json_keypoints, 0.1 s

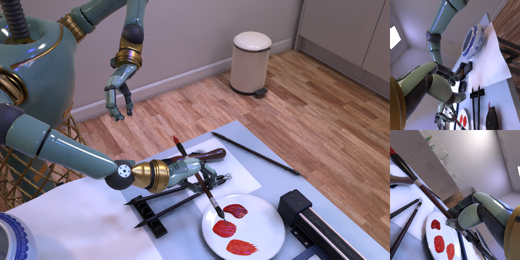R 568 -218 95, 47 19 -86, 69 53 50, 8, tips 13 27 105, 18 47 106, 3 48 105. L 347 -101 165, 32 -42 -85, 24 90 -36, 30, tips 12 -18 104, 18 -61 106, 4 -60 105. Camera 651 -715 693, -16 74 -66, 98 21 1
{"right": {"points": [510.8, -240.6, 198.3, 558.2, -224.9, 88.3, 577.3, -210.2, 102.2], "thumb": [12.5, 27.1, 104.6], "index": [17.8, 47.2, 106.1], "middle": [3.1, 47.9, 105.0]}, "left": {"points": [308.3, -49.8, 266.9, 353.0, -78.4, 156.5, 341.1, -123.1, 174.4], "thumb": [12.4, -18.3, 104.0], "index": [18.3, -60.8, 105.7], "middle": [3.7, -60.4, 105.1]}}

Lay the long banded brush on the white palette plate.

{"right": {"points": [519.8, -238.7, 197.2, 571.7, -228.5, 89.0, 586.5, -219.4, 98.9], "thumb": [13.9, 42.4, 99.4], "index": [17.0, 36.4, 101.7], "middle": [3.4, 44.4, 103.7]}, "left": {"points": [306.4, -48.2, 268.2, 350.4, -76.5, 157.4, 338.3, -121.5, 175.4], "thumb": [12.4, -18.1, 104.1], "index": [18.2, -60.9, 105.6], "middle": [3.7, -60.2, 105.1]}}
